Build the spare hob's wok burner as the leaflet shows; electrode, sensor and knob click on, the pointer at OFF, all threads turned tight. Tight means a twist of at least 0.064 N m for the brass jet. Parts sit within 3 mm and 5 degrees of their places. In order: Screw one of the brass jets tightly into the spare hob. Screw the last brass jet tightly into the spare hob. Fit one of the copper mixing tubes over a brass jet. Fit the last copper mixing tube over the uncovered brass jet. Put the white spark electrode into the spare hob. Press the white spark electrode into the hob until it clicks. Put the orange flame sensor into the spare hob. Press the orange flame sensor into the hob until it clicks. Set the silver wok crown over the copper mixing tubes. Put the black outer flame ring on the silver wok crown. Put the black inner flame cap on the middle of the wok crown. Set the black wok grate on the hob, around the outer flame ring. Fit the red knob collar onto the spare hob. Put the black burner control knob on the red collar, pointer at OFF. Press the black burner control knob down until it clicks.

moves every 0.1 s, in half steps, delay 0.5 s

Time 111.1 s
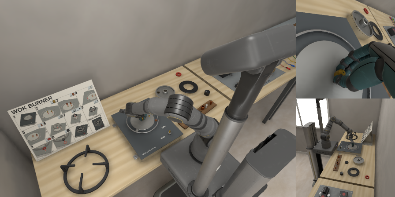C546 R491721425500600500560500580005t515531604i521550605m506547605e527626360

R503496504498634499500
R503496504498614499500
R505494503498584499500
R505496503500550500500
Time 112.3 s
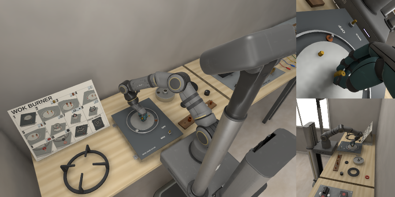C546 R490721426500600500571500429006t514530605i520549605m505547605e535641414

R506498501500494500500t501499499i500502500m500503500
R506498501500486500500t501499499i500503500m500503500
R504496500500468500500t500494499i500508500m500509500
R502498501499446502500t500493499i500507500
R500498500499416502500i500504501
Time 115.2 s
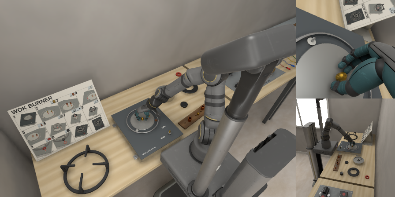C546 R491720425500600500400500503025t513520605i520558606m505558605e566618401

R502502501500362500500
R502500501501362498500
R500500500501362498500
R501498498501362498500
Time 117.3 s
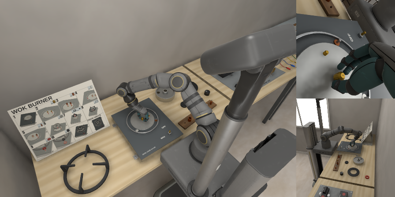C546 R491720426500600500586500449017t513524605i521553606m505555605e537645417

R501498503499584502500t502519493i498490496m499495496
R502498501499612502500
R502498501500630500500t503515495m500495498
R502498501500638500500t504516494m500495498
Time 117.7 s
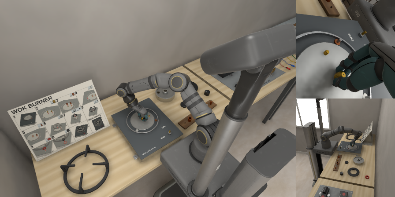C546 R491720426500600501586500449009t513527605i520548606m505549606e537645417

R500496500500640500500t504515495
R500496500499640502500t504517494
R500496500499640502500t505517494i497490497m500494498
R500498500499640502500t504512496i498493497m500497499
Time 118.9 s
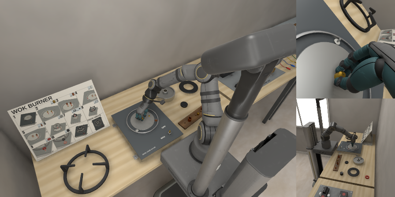C546 R491721426500600500416500446006t512529604i520547606m505548604e564625411

R499498502502640501500e450496474
R501498503500640500500
R502498501500640500500
R500498500498640499500
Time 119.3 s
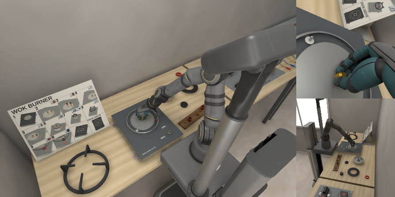C546 R491721426500600500403500524006t512529604i520547606m505548604e565617399

R500498500498638499500
R500498500498638499500
R500498500501638498500
R500498500501640498500
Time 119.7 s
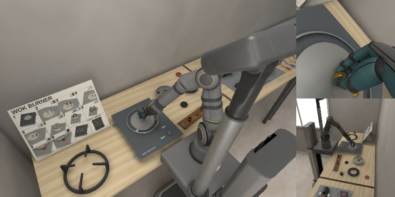C546 R491721426499600500451499587006t513529605i520547606m505547604e557615393

R500498500501640498500
R502498501500640500500
R502498501500638500500
R502498501500638500500
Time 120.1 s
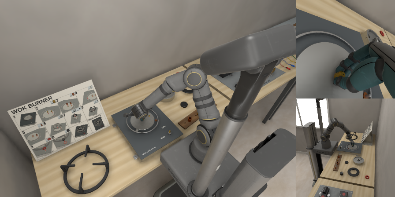C546 R491721426499600500530500595006t513529605i520547606m505547604e546623400

R502498501500638500500
R502498501499636502500e515536543
R502496501499616502500e531530548
R502496501500590500500e538526547
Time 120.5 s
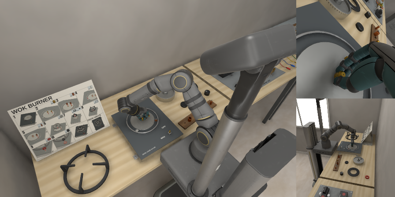C546 R491721426500600501590500543006t513529605i520547606m505548605e535633406

R502496501498554499500t502517494i498490496m500496498
R502496501500526500500t502515495i499491497m500497499
Rt502513496i499492497m500498499
Rt503513496
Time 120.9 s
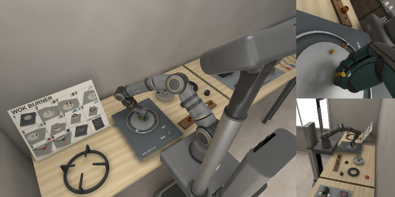C546 R491721426500600501593500464006t513529605i520547606m505548605e533641412

hold
hold
hold
hold
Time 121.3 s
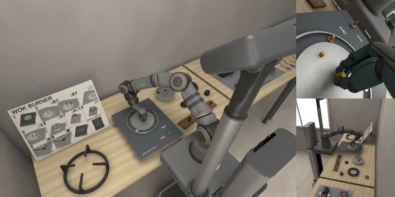C546 R491721426500600500571500430006t512529604i520547606m505548605e538645418

R503496499
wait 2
Rt503511497i498494498
Rt501504499i499498499m500499500e506504505
Rt500499500i500501500m500501500
R502496501t500499500i500501500m500502500e508508511
R502496501497496501500t500499500i500502500m500502500
R502498501497486501500t500498500i500502500m500503500
R500498500497468501500t500495499i500507499m500506500
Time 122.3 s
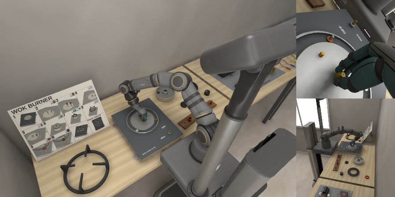C546 R491721426500600501571500430006t512529605i521547606m505548605e538644418

R500500500500446500500t501492499i500509499m500508500
R501500498500416500500t501495499m500505500
R503500499502390501500i499504500m500503500
R502498501502370501500e489464468
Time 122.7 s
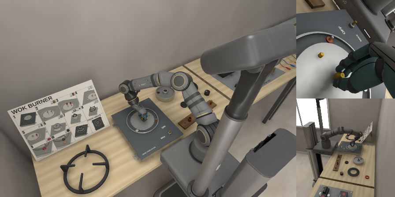C546 R491720426500600500571500430010t512526605i521549606m506550605e539645419

R502498501502364501500t500501500
R500498500500362500500
R502498501500362500500
R502498501500362500500
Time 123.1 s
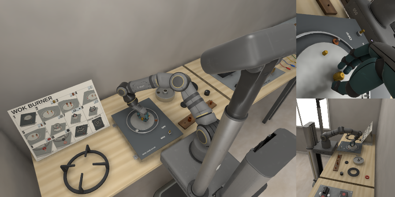C546 R491720426500600499588500452024t513520604i521557605m506557605e537645418

R502498501500362500500
R500498500500362500500
R502498501500362500500
R502498501502362501500e586446468
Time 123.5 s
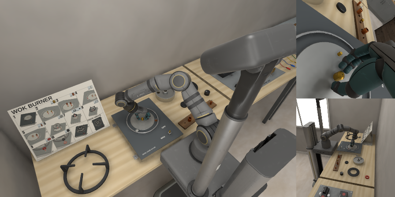C546 R491720426499600500596501526025t513520604i520558605m506558605e537639413

R503500499502360501500
R503500499500360500500
R503500499500362500500
R503500499500362500500e567484481
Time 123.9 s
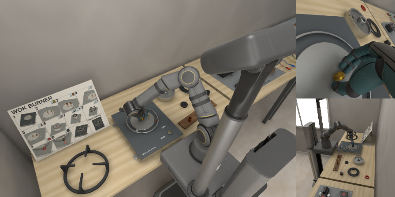C546 R491720426499600499547501588025t513521604i520558605m506558605e545629409

R503504499498366499500
R502502501499388502500e483480457
R497494505500416504500
R493490506499438506500
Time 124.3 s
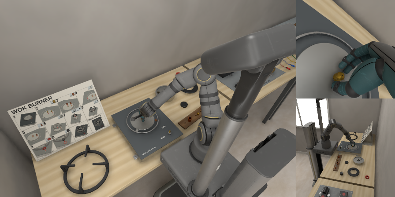C546 R491720426500600500468500595025t513521604i520558605m506558605e560620403

R496492505499446502500
R501498503498446499500
R499500502500424500500
R499500502499398502500
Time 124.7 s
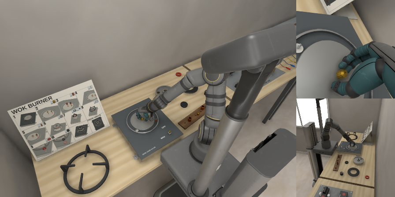C546 R492721425502600499411502546025t513521604i520558605m506558605e566617398

R501500503500376500500
R504500502500366500500
R504500502500362500500
R504502502500362500500
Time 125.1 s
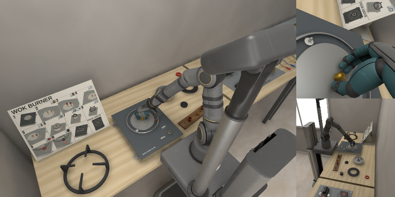C546 R491720425500600500401500512025t513521604i520558605m506558605e561616395

R504502502501362498500
R502500501501362498500
R502500501501362498500
R502498501500362500500
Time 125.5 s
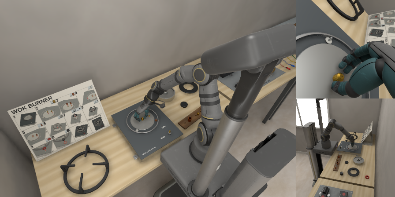C546 R490720425499600500414499449025t513521604i520558605m506558605e558622405

R502500501500362500500
R500498500500364500500
R500498500500380500500
R501498498501404498500
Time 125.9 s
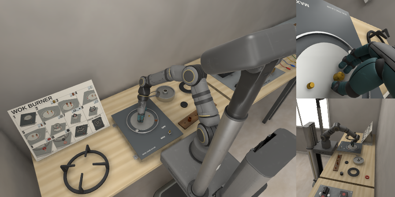C546 R491720426499600500478500402025t513521604i520558605m506558605e549633415

R501498498501438498500
hold
hold
hold
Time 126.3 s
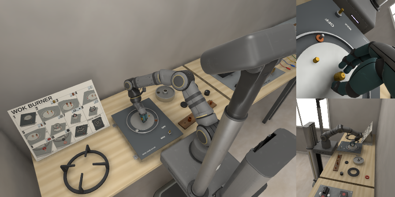C546 R491720426499600499555500417025t513521604i520558605m506558605e538641416

hold
hold
hold
R499500502
